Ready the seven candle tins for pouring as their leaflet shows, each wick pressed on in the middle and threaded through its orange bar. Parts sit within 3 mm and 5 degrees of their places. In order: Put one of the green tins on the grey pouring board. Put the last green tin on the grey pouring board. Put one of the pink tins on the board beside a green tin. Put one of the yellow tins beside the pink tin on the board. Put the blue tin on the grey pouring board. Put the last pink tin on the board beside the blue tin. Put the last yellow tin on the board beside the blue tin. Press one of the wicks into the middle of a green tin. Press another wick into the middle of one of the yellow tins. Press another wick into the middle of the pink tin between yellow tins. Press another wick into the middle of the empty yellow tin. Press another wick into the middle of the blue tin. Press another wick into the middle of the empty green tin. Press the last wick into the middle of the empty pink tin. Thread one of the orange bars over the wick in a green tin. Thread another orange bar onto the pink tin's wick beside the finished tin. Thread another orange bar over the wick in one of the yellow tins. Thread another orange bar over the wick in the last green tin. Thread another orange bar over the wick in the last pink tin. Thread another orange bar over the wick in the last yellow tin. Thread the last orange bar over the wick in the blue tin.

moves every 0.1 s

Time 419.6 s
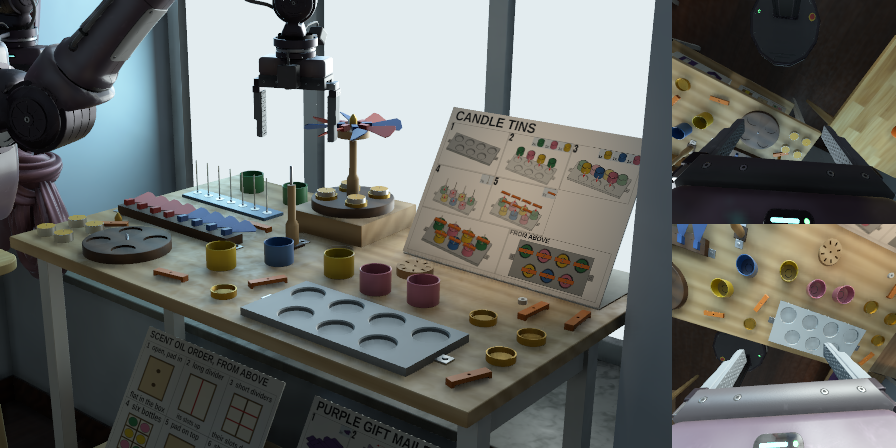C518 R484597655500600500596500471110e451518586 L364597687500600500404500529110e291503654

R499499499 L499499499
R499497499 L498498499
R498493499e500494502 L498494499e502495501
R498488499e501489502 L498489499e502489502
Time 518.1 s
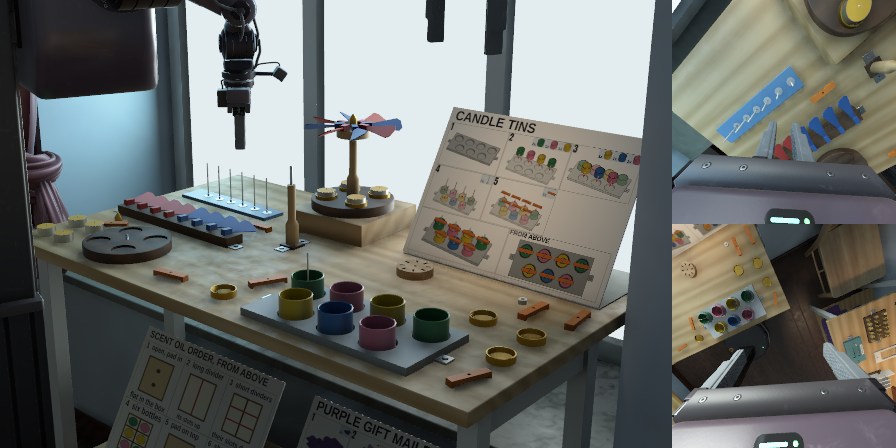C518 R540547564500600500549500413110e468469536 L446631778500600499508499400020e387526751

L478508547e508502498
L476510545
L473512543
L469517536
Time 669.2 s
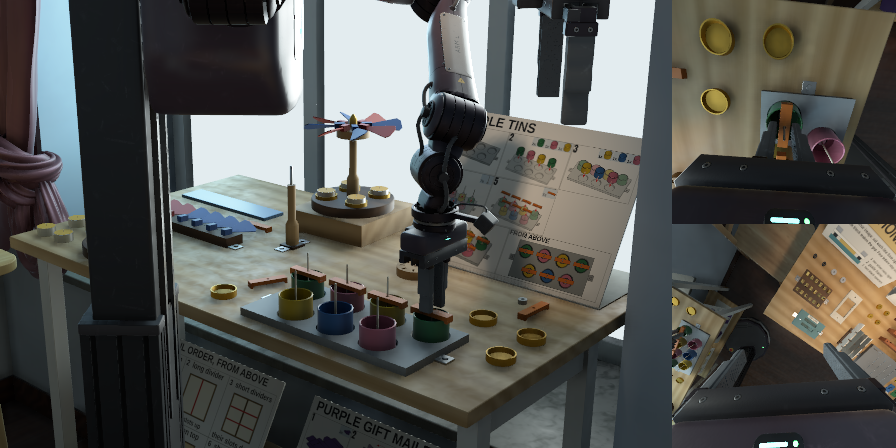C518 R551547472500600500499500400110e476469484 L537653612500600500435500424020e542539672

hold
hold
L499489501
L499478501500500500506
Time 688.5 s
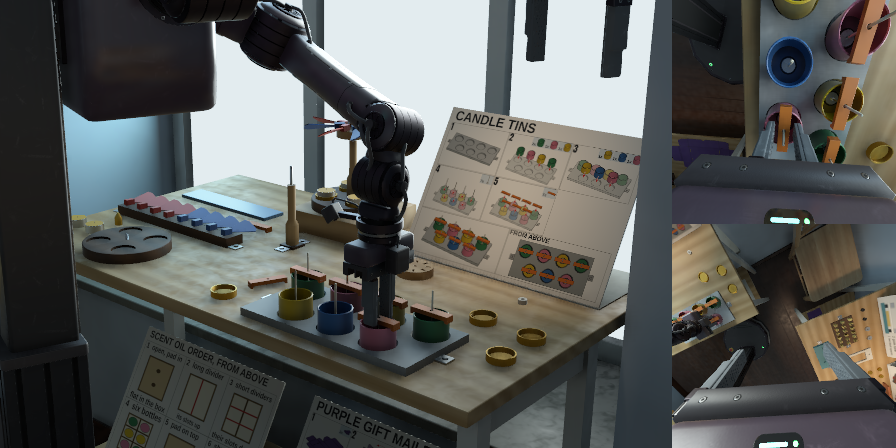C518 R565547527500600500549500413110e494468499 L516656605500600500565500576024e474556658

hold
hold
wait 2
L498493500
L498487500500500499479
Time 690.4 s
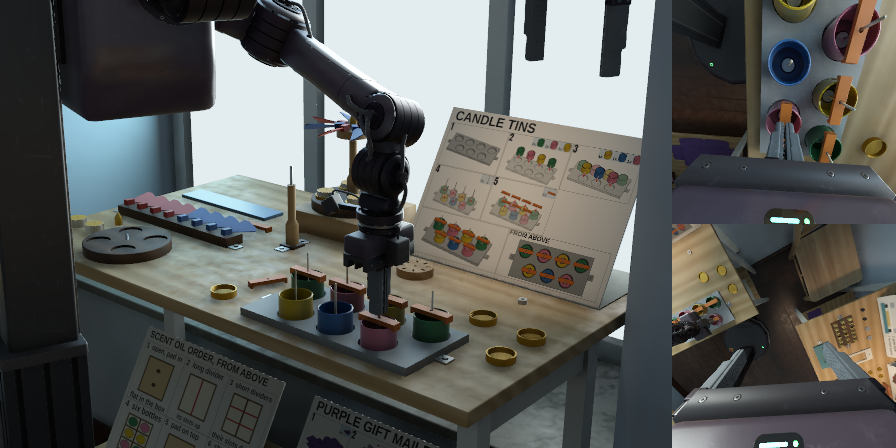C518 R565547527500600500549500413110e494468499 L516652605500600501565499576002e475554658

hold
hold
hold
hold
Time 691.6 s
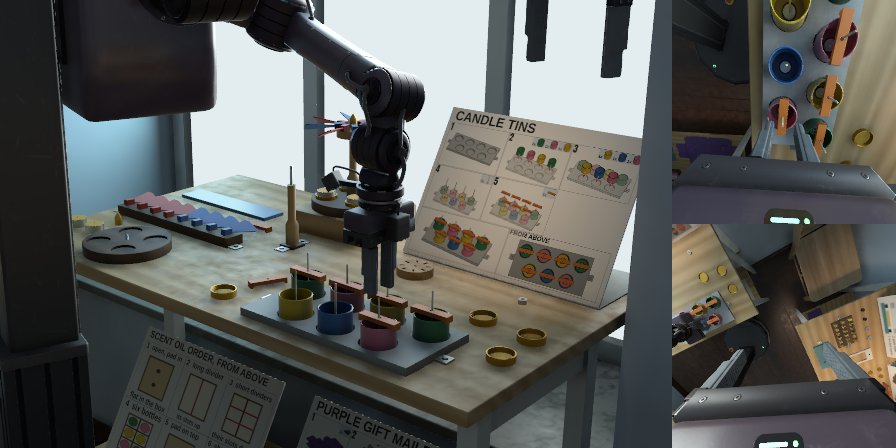C518 R565547527500600500549500413110e494468499 L516641606500600501567499574035e476547662

L496469533500510500540e499465528
L496472542500512500533e492471533
L495475547500512500500e487477534
L495478549500512501500e482480535
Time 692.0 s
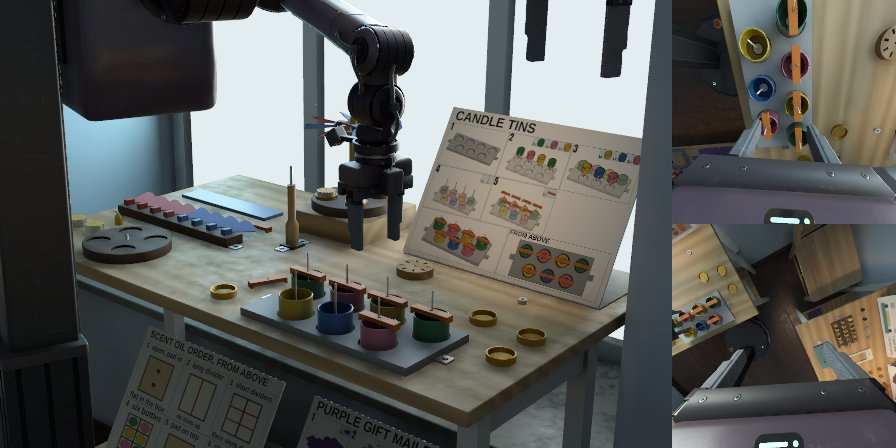C518 R565547527500600500549500413110e494468499 L515629623501600501579499562071e472534678

L495481549500512501500e480483532
L494483549500512500500e477483531
L494484549500512500500e478483527
L493486550500512500500e477485526
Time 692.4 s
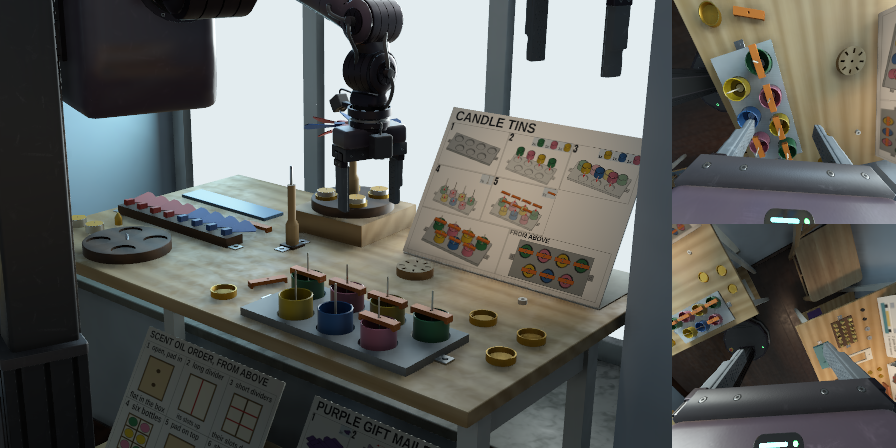C518 R565547527500600500549500413110e494468499 L513621645500600500589500546083e462526692

L492488551500512500500e476479522
L491489551500512500500e477477518
L490490551500512500500e475483517
L489492551500512500500e476490515
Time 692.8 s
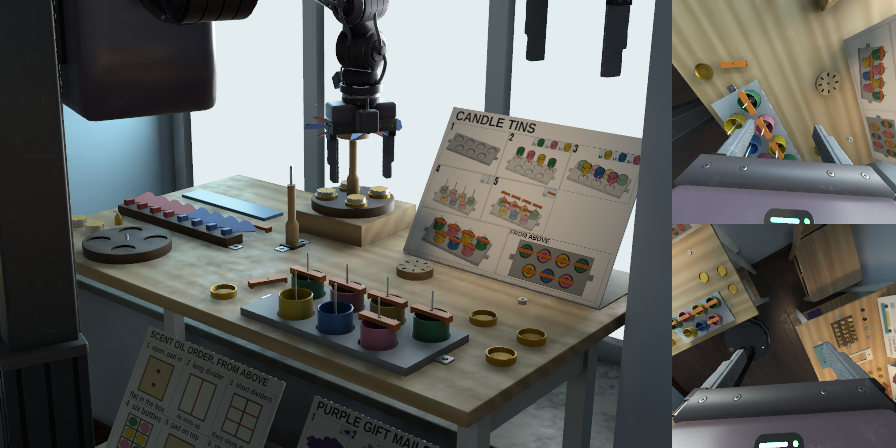C518 R565547527500600500549500413110e494469499 L510616668501600500596500528083e450517701

L488493551501512500500e476493514
L486496551501512500500e475493513
L483499551500512500500e475500512
L481500550500512500500
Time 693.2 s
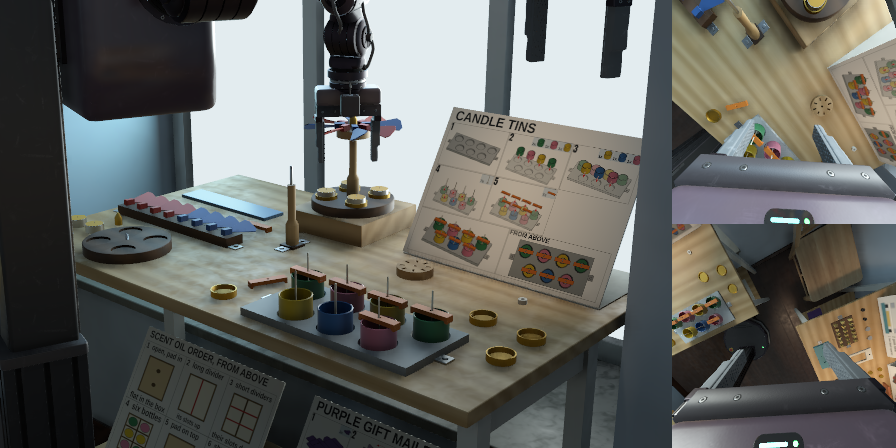C518 R565547527500600500549500413110e494469499 L504615691500600500600500510083e438515708

L479502549500512500500
L477504547500513500500
L474506545501513500500
L471509543501512500500
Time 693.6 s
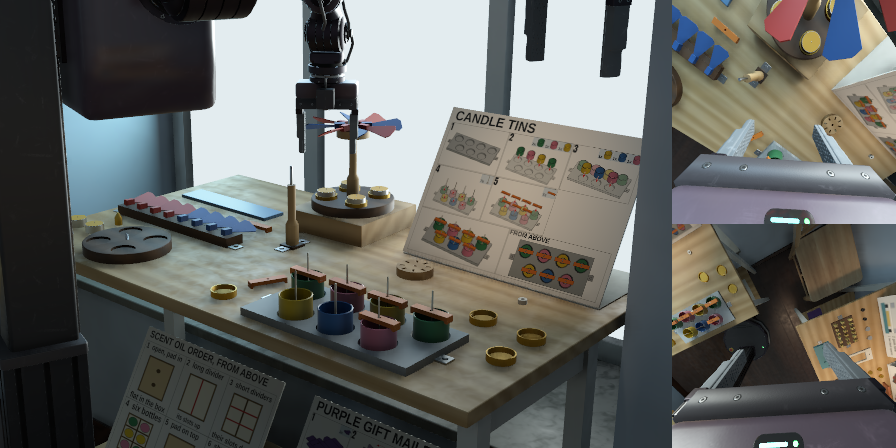C518 R565547527500600500549500413110e494468499 L495616709500600500600500493083e426515712

L470511541500512500500
L467513539500512500500
L465516537500512500500e478511504
L465518535500512500500e480515503
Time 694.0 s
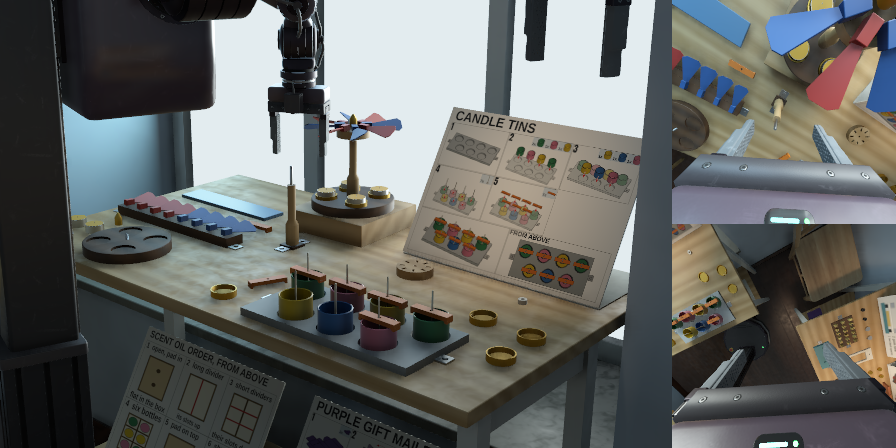C518 R565547527500600500549500413110e494468499 L480623729500600499596500472083e415519714

L465521533501512500500e483514502
L466524531501512499500
L468528528500512500500
L471533525500513500500e501517500
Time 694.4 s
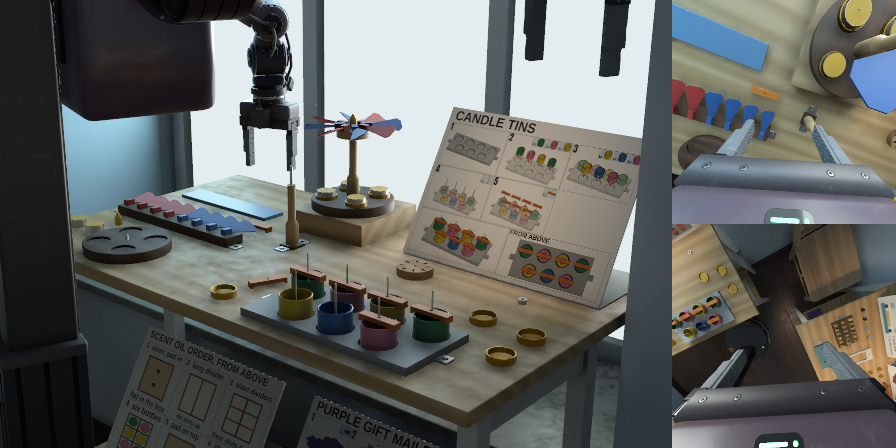C518 R565547527500600500549500413110e494469499 L464634744500600499589500455083e409524714

L476537522501513499500e504522500
L483540518501511500500
L492540512500510500500
L499531506500508499500
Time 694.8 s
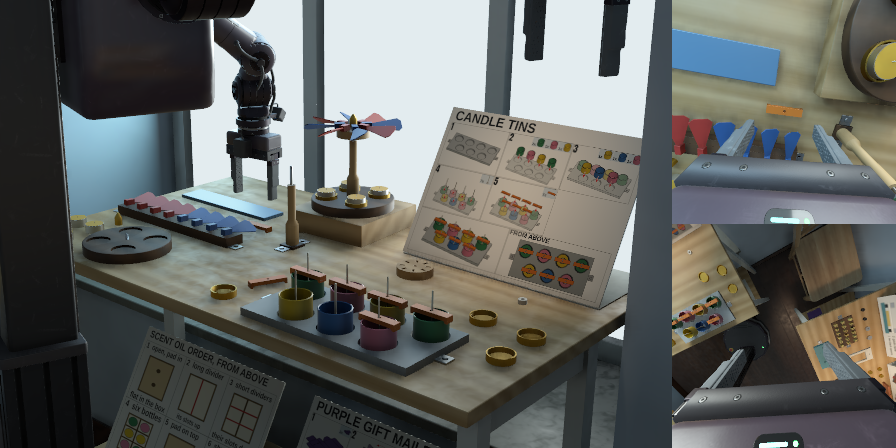C518 R565547527500600500549500413110e494468499 L457652752500600499579500439083e414534713

L502520501501505499500
L502509499501503500500
L499502499
hold
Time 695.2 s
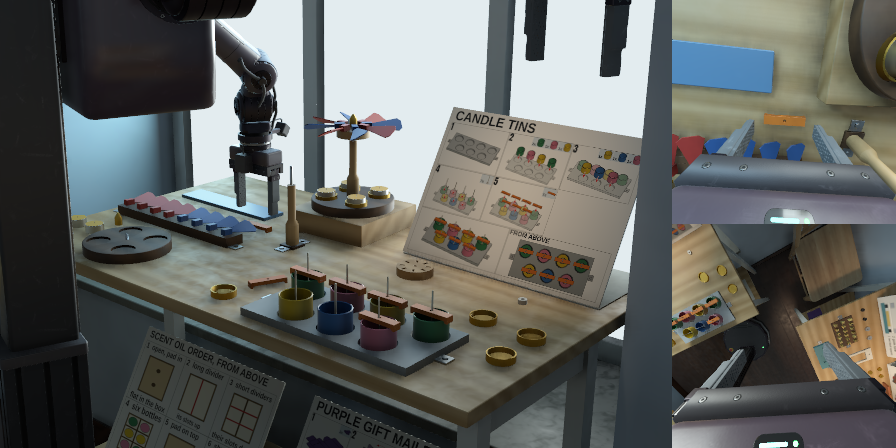C518 R565547527500600500549500413110e494468499 L458658753500600500576500435083e418538712

hold
hold
hold
L501499499
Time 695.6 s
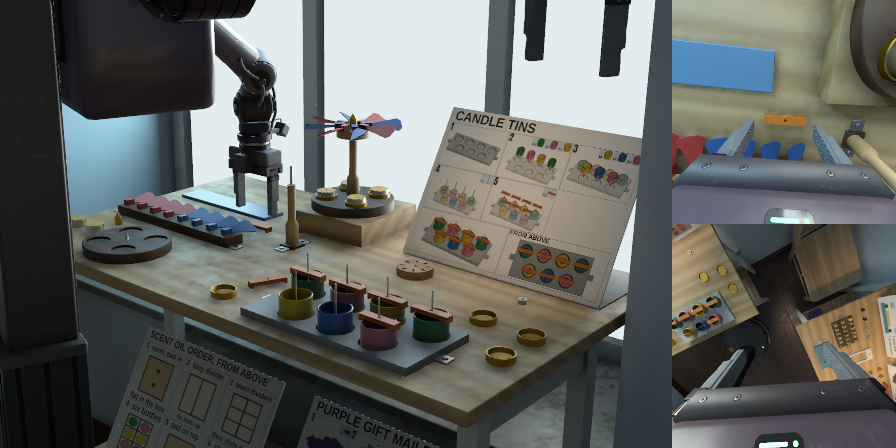C518 R565547527500600500549500413110e494468499 L458658753500600500576500435083e417538712

hold
hold
hold
L499510498500499500500
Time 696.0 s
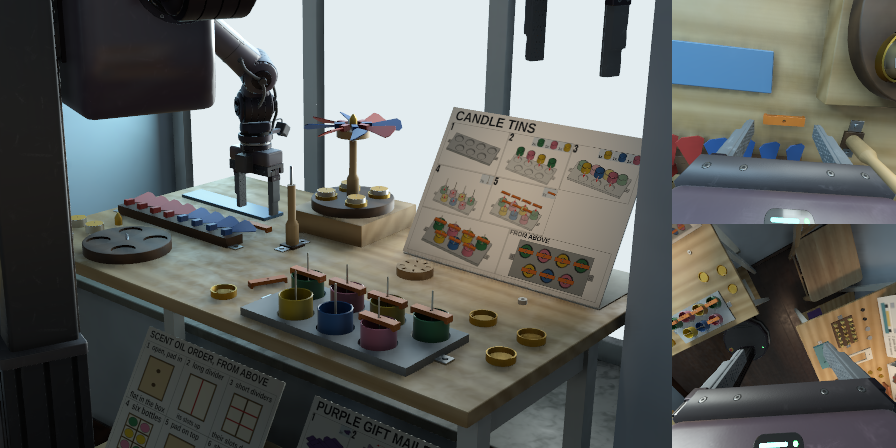C518 R565547527500600500549500413110e494468499 L458658753500600500576500435083e418538712

L499520497500498500500
L499520498
L499514499
L499507499
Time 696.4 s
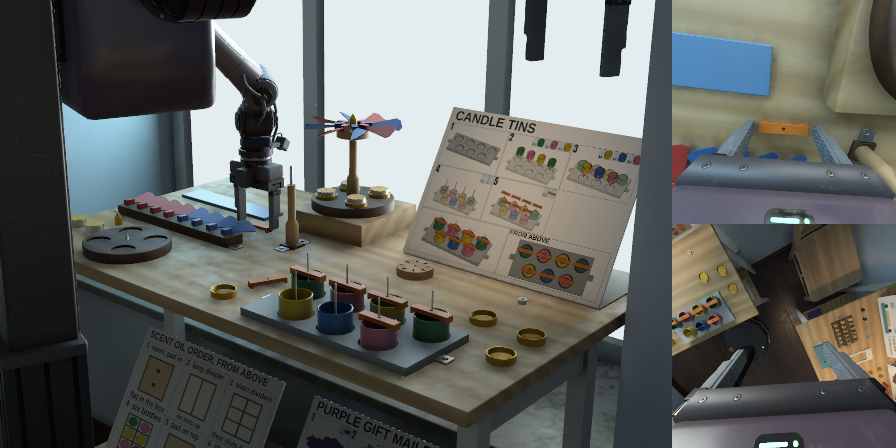C518 R565547527500600500549500413110e494468499 L458666752500600500577500436083e422544710

L499501499
hold
L499499499500500500483
hold
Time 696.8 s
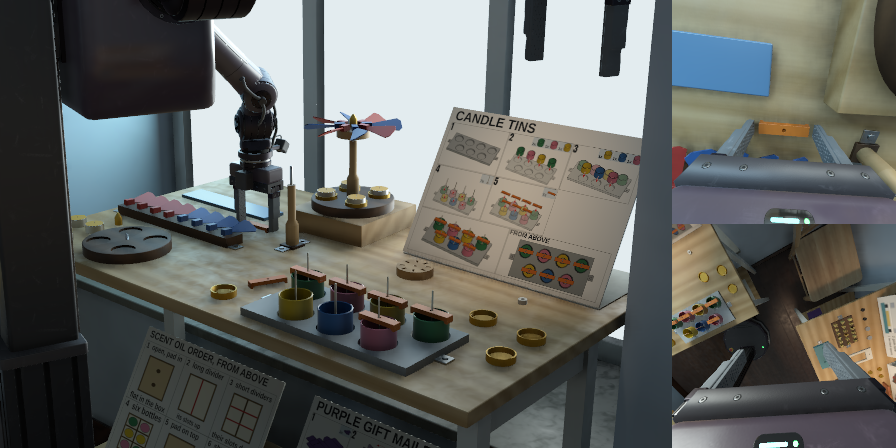C518 R565547527500600500549500413110e494468499 L458666752500600500577500436083e422544710

hold
hold
hold
hold
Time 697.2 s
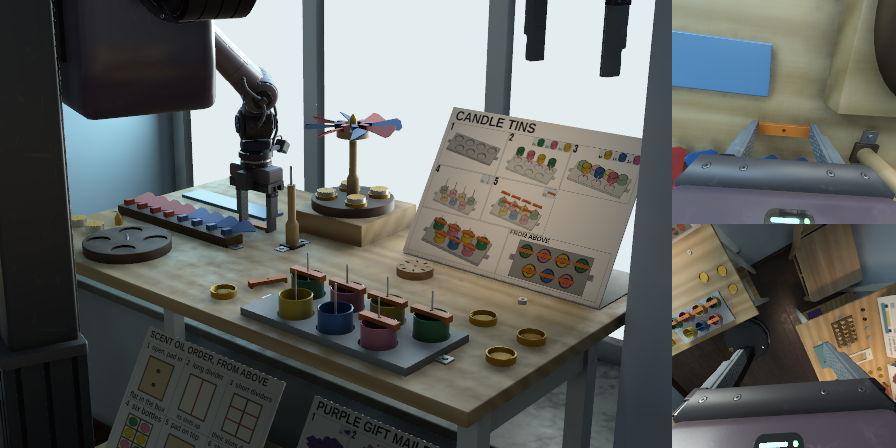C518 R565547527500600500549500413110e494468499 L458667752500600500577500436070e422544710

hold
hold
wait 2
L499489499
L499476499
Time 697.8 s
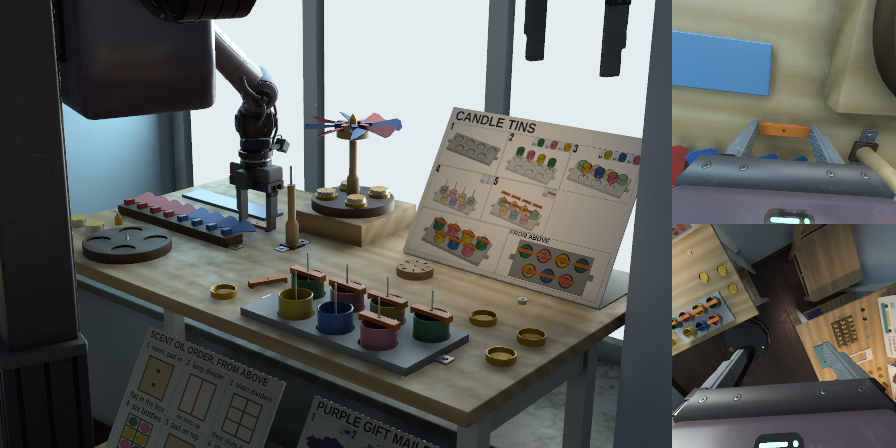C518 R565547527500600500549500413110e494468499 L458665752500600500577500436070e421543710

L500464498
L502456497
L504452495500500500500
L506452492
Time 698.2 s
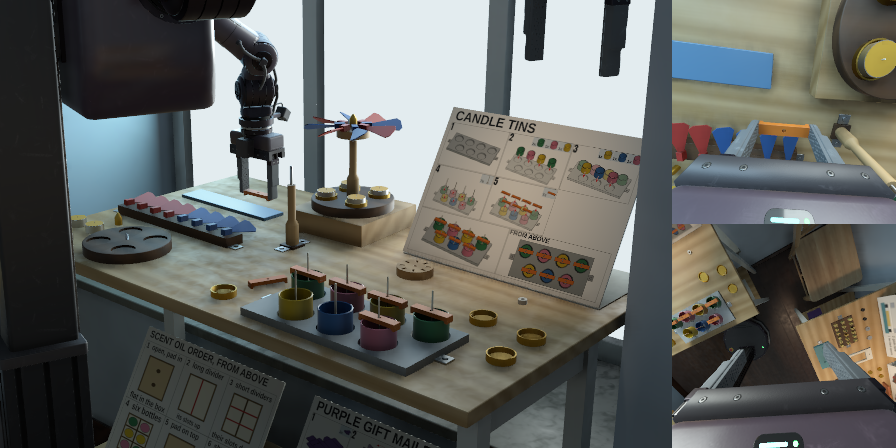C518 R565547527500600500549500413110e494468499 L459647751501600500577500436070e412531714

L510452489
L514453485
L519458478
L523465471
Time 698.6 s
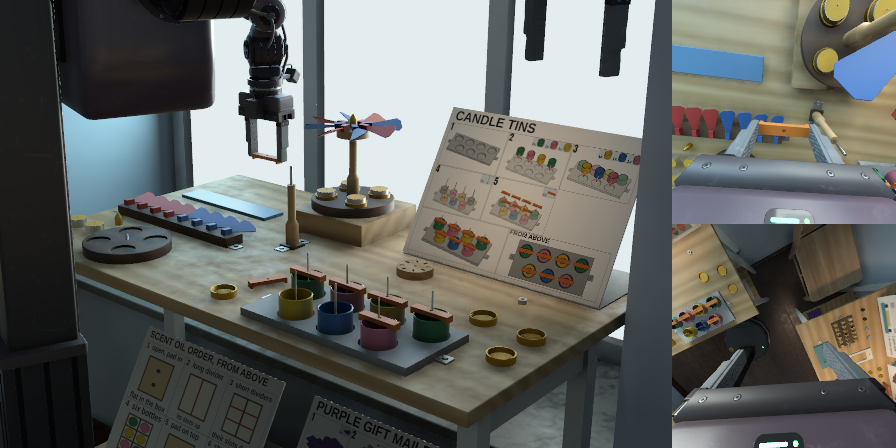C518 R565547527500600500549500413110e494468499 L466627745501600500577500436070e406523714

L525474464
L525483459
L522491454
L518496451e515496499
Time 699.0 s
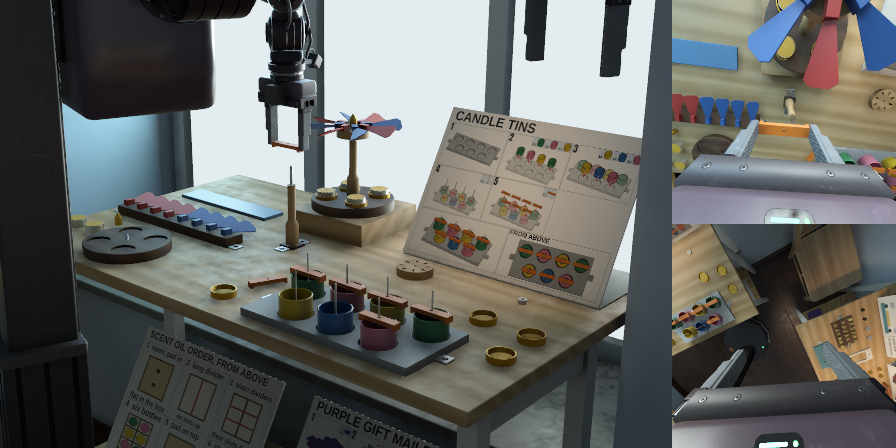C518 R565547527500600500549500413110e494468499 L477618727500600500577500436070e409521714

L512499449
L508501449
L503503448
L501504448500501500500
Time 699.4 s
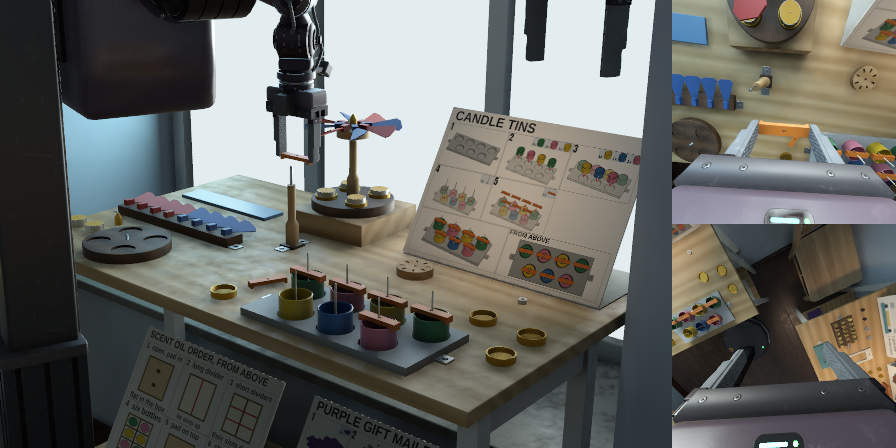C518 R565547527500600500549500413110e494468499 L481619704500600500577500436070e414521714

L498506449
Re503501502 L497507449e518503498
L496508449e521504498
L496508449e525506496
